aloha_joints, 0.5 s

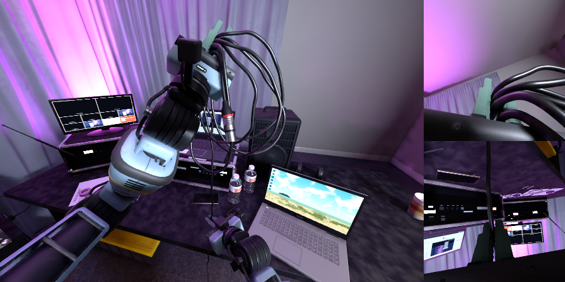R joints 30 -7 -35 97 -162 49 157, 500 123 189, 60 69 -40, -78 61 -12, 5. L joints 80 19 -36 122 -21 -47 12, 488 93 759, 66 -25 71, 22 -84 -50, 11. Torso joints 491. Head 14 26. Camera 137 23 697, 87 22 -44, 25 -97 0
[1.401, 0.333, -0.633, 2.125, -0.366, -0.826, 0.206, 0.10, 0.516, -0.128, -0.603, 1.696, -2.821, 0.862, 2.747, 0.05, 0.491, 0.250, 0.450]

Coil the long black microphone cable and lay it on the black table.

[1.405, 0.334, -0.632, 2.125, -0.358, -0.828, 0.206, 0.00, 0.755, 0.244, -0.731, 1.860, -2.509, 0.951, 2.232, 0.00, 0.491, 0.250, 0.451]
